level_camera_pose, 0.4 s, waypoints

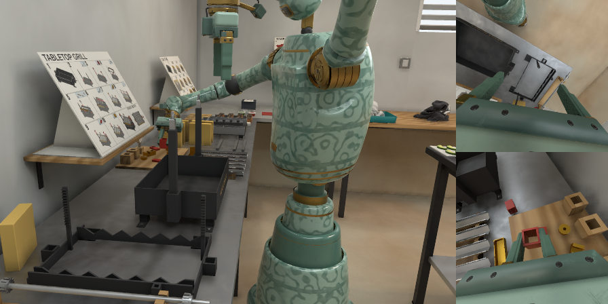R -267 394 1556, -16 67 -72, -98 -1 20, 29. L -12 49 835, 0 100 0, 16 0 -99, 110. Base. Camera 484, 1 27 96, 100 -3 0
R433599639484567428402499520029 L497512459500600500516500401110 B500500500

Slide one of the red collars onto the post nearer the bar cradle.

R444568620487567426401499516019
